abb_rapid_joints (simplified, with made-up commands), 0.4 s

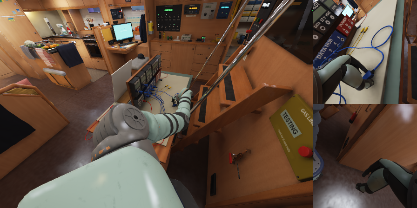R joints -27 31 -24 74 -17 1 40, 133 -339 590, 0 0 -100, 99 17 0, 13, tips 13 22 105, 13 57 105, 6 37 62. L joints 51 13 72 49 -48 -75 77, 477 584 844, -6 -1 -100, 7 -100 0, 13, tips 13 -21 104, 13 -57 105, 5 -37 63. Torso joints 332. Base. Head 62 42. Camera 54 74 1468, 32 66 -68, 88 -47 -4
T_ROB_R: MoveAbsJ [-27.3,30.7,-23.7,74.0,-17.0,1.5,40.0], v10, fine, tool0;
T_ROB_R: g_MoveTo 12.8;
T_ROB_R: Set_thumb [12.6,21.6,104.6];
T_ROB_R: Set_index [12.8,57.2,105.1];
T_ROB_R: Set_middle [5.7,36.7,61.8];
T_ROB_L: MoveAbsJ [50.8,12.8,72.1,48.9,-48.0,-75.3,77.2], v10, fine, tool0;
T_ROB_L: g_MoveTo 12.7;
T_ROB_L: Set_thumb [12.9,-21.4,104.2];
T_ROB_L: Set_index [13.2,-56.6,105.0];
T_ROB_L: Set_middle [5.0,-36.8,62.7];
Set_torso [331.9];
Set_base [0.0,0.0,0.0];
Set_head [62.1,41.9];

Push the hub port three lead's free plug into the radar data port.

T_ROB_R: MoveAbsJ [-27.3,30.7,-23.7,74.0,-17.0,1.4,40.0], v10, fine, tool0;
T_ROB_R: Set_thumb [12.5,20.9,104.6];
T_ROB_R: Set_index [12.5,57.3,105.6];
T_ROB_R: Set_middle [5.6,36.7,61.9];
T_ROB_L: MoveAbsJ [50.6,12.8,72.0,48.7,-47.9,-75.1,77.3], v10, fine, tool0;
T_ROB_L: g_MoveTo 6.6;
T_ROB_L: Set_thumb [13.3,-27.9,103.2];
T_ROB_L: Set_index [13.6,-51.2,104.0];
T_ROB_L: Set_middle [5.0,-36.8,60.7];
Set_base [0.0,0.1,0.0];
